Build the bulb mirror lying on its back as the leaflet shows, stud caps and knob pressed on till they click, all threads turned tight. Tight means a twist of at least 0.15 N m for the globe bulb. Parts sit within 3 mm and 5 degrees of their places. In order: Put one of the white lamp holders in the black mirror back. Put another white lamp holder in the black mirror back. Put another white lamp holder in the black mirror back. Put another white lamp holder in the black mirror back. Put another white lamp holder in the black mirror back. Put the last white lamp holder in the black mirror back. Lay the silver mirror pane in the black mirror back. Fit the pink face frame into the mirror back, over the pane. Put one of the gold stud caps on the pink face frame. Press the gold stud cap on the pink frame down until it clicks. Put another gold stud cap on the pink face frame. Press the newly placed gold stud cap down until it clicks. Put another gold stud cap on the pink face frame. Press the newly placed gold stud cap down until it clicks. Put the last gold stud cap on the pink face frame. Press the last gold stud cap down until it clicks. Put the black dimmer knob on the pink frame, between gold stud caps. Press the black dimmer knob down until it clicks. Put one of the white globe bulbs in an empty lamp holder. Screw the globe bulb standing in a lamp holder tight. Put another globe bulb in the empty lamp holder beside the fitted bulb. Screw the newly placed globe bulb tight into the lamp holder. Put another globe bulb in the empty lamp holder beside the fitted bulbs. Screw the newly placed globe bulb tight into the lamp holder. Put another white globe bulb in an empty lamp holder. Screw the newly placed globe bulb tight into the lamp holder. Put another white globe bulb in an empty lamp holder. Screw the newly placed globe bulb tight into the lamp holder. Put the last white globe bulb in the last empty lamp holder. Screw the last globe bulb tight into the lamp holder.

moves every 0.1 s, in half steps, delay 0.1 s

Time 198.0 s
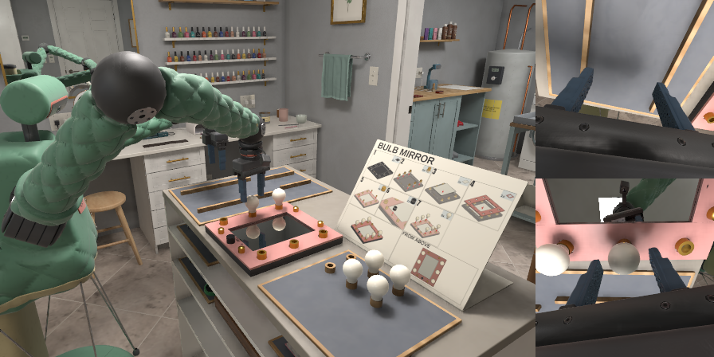C520 R488615516500600500430500428060e439526401 L453611572500600500553500415078e391579679

R559482416500474500500e502550442
R562494413500474500500
R565500410500472500500
R564502412498472499500
R566502408498472499500
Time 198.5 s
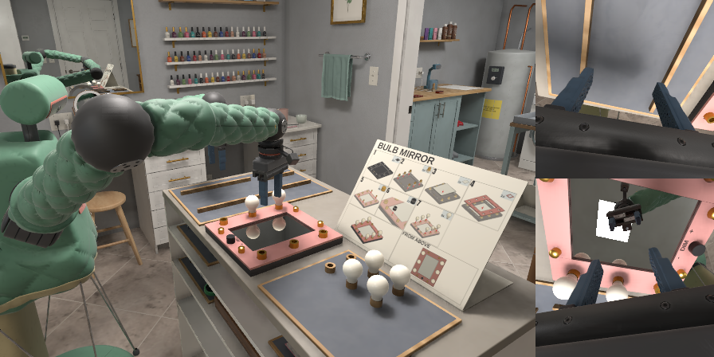C520 R504613493499600501449500414060e437539385 L453611572500600500553500415078e391579679

R562500411499472497500e503548465
R562500411499472497500e504548468
R563502409500472500500e504542474
R565500410500474500500e506536481
R565500410498474499500e507534485
